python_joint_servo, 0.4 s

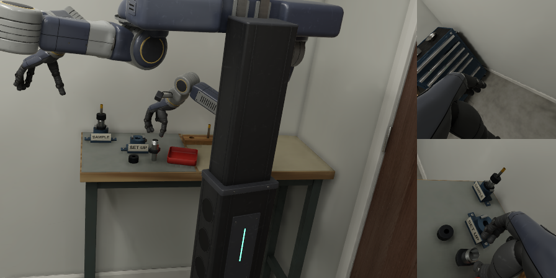R joints -4 14 -29 98 0 -73 11, 459 5 115, 0 0 -100, 92 40 0, 40, tips 15 20 124, 24 75 125, 6 75 125, -10 40 66, -22 39 60. L joints 103 99 -89 130 61 -71 87, 360 400 314, 11 -9 -99, -65 -76 0, 96, tips 15 12 123, 21 -106 124, 4 -106 125, -13 -107 122, -28 -104 102. Torso joints 700. Base. Camera -956 568 704, 81 -45 -37, -44 -89 11
right.servo_j([-0.073, 0.236, -0.507, 1.703, 0.000, -1.271, 0.194])
right.gripper.move(0.040)
right.move_thumb(0.015, 0.020, 0.124)
right.move_index(0.024, 0.075, 0.125)
right.move_middle(0.006, 0.075, 0.125)
right.move_ring(-0.010, 0.040, 0.066)
right.move_little(-0.022, 0.039, 0.060)
left.servo_j([1.799, 1.721, -1.551, 2.274, 1.067, -1.247, 1.512])
left.gripper.move(0.096)
left.move_thumb(0.015, 0.012, 0.123)
left.move_index(0.021, -0.106, 0.124)
left.move_middle(0.004, -0.106, 0.125)
left.move_ring(-0.013, -0.107, 0.122)
left.move_little(-0.028, -0.104, 0.102)
torso.move(0.700)
base.move(0.000, 0.000, 0.000)

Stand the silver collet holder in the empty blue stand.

right.servo_j([-0.074, 0.216, -0.509, 1.686, -0.012, -1.237, 0.195])
right.gripper.move(0.035)
right.move_thumb(0.015, 0.025, 0.123)
right.move_index(0.024, 0.072, 0.124)
right.move_middle(0.006, 0.072, 0.124)
right.move_ring(-0.010, 0.040, 0.067)
right.move_little(-0.021, 0.039, 0.059)
left.servo_j([1.800, 1.721, -1.551, 2.274, 1.067, -1.246, 1.512])
